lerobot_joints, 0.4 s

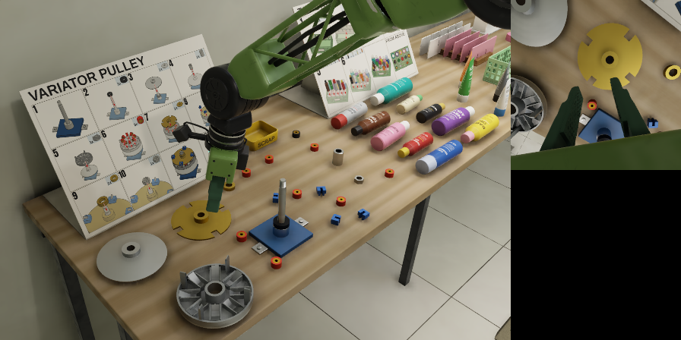R joints -3 49 81 10 41 138, 1028 79 872, 15 12 -98, 62 -79 0, 41. Torso joints 567. Base. Camera 486 640 1495, 50 -64 -58, -79 -62 0
{"j1.pos": -3.0, "j2.pos": 48.7, "j3.pos": 81.0, "j4.pos": 10.2, "j5.pos": 41.4, "j6.pos": 137.8, "grip.pos": 39, "t1.pos": 567.1, "forward.pos": 0.0, "left.pos": 0.0, "turn_left.pos": 0.0}

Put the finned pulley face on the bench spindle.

{"j1.pos": -9.3, "j2.pos": 55.0, "j3.pos": 66.6, "j4.pos": 2.4, "j5.pos": 54.7, "j6.pos": 151.7, "grip.pos": 39, "t1.pos": 567.0, "forward.pos": 0.2, "left.pos": 0.0, "turn_left.pos": 0.0}
